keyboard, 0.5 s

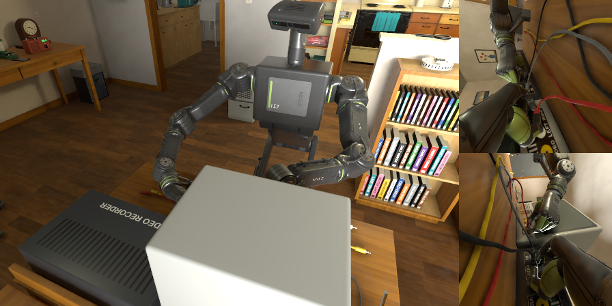R -125 610 498, -4 54 -84, 82 -47 -34, 1, tips 19 35 107, 19 57 108, 6 45 62, -10 43 56, -22 42 51. L -7 609 469, -25 69 -68, 94 0 -35, 1, tips 18 -35 107, 19 -57 109, 6 -45 63, -10 -43 56, -22 -41 51. Base. Camera 1453, 0 57 82, 100 0 0

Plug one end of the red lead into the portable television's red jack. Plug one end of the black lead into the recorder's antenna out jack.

R> a2 s6 j1 x1 L> w1 x1 thumb -1 -1 -1 index 0 0 -2 little 0 -1 -1
